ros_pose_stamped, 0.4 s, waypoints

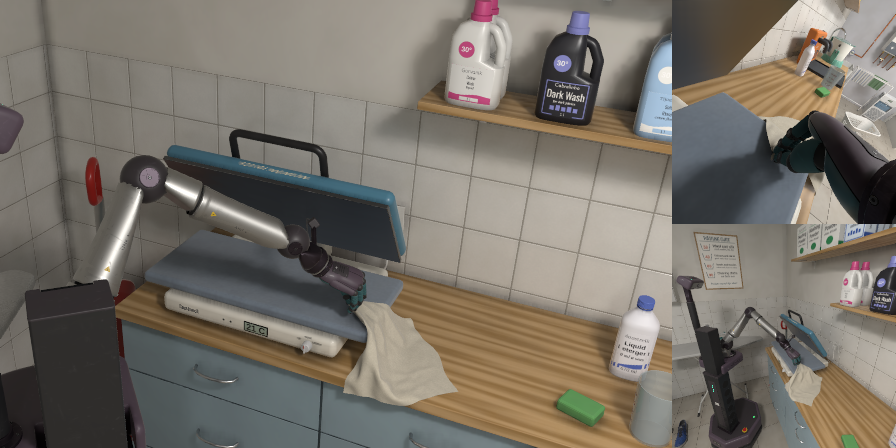R 145 -642 130, 20 -24 -95, -51 -85 11, 0, tips 16 41 126, 22 50 125, 7 49 127, -13 47 122, -28 49 110. Camera -1284 39 1134, 82 -36 -45, -38 -92 5
pose: {position: {x: 0.1448, y: -0.6422, z: 0.1305}, orientation: {x: 0.954, y: -0.254, z: 0.129, w: 0.091}}
gripper: {position: 0.0000}
thumb: {thumb_x: 0.0157, thumb_y: 0.0406, thumb_z: 0.1255}
index: {index_x: 0.0218, index_y: 0.0499, index_z: 0.1252}
middle: {middle_x: 0.0068, middle_y: 0.0494, middle_z: 0.1269}
ring: {ring_x: -0.0129, ring_y: 0.0465, ring_z: 0.1220}
little: {little_x: -0.0276, little_y: 0.0487, little_z: 0.1096}

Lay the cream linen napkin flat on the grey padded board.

pose: {position: {x: 0.2973, y: -0.5861, z: 0.1256}, orientation: {x: 0.963, y: -0.172, z: 0.137, w: 0.158}}
gripper: {position: 0.0002}
thumb: {thumb_x: 0.0196, thumb_y: 0.0771, thumb_z: 0.1068}
index: {index_x: 0.0195, index_y: 0.0341, index_z: 0.1172}
middle: {middle_x: 0.0049, middle_y: 0.0371, middle_z: 0.1201}
ring: {ring_x: -0.0129, ring_y: 0.0464, ring_z: 0.1220}
little: {little_x: -0.0275, little_y: 0.0491, little_z: 0.1096}
